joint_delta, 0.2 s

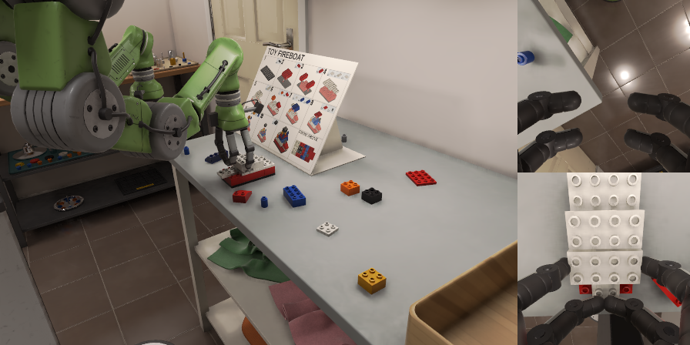R joints -30 -16 65 58 128 138 -103, 434 11 57, 0 0 -100, -15 -99 -1, 57, tips 19 -35 147, 18 38 147, -18 7 140, -18 -7 140. L joints 29 -31 69 76 117 151 48, 379 360 76, 0 0 -100, -76 65 0, 37, tips 18 26 130, 18 -26 131, -18 -26 130, -18 26 131. Torso joints 705. Base. Camera -69 -765 469, 54 72 -44, 78 -62 -7

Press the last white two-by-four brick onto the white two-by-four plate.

R501501495502504495503485t499524494i501464490m500498499r500503499 L500500500500500500500499t500500500i500501499m500500500r500500499 B500500500
